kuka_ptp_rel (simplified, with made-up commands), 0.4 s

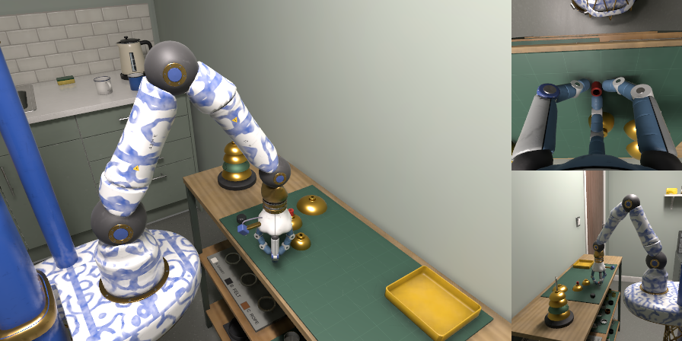R joints 15 21 -3 128 1 31 -71, 396 -106 20, 0 0 -100, 61 79 -1, 20, tips 0 -20 145, 16 9 144, -13 8 145. Torso joints 517. Base. Camera -52 -680 706, 49 71 -51, 81 -58 -3

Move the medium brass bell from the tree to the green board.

PTP_REL {A1 0.00, A2 -0.13, A3 0.00, A4 -0.05, A5 -0.02, A6 0.18, A7 0.01}
GRIP(27.0)
SET_thumb({thumb_x 0.0, thumb_y -2.2, thumb_z 1.2})
SET_index({index_x 3.9, index_y 1.7, index_z 2.2})
SET_middle({middle_x -4.9, middle_y 1.6, middle_z 0.9})
